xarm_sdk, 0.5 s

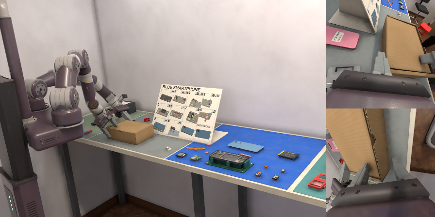R 420 102 62, 47 9 -88, -85 -20 -48, 66. L 581 152 63, 6 -82 -57, -98 -16 12, 0. Base. Camera -496 -1605 716, 58 76 -28, 77 -63 -10
right.set_servo_cartesian([419.6, 101.6, 62.2, -151.4, -0.8, -77.3])
right.set_gripper_position(599)
left.set_servo_cartesian([580.9, 151.6, 62.8, 167.7, -54.5, -70.7])
left.set_gripper_position(0)
base.move(0.0, 0.0, 0.0)

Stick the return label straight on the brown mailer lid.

right.set_servo_cartesian([422.3, 56.1, 116.5, -151.5, -0.8, -77.3])
right.set_gripper_position(597)
left.set_servo_cartesian([576.6, 213.8, 101.8, 165.2, -55.5, -66.5])
left.set_gripper_position(1)
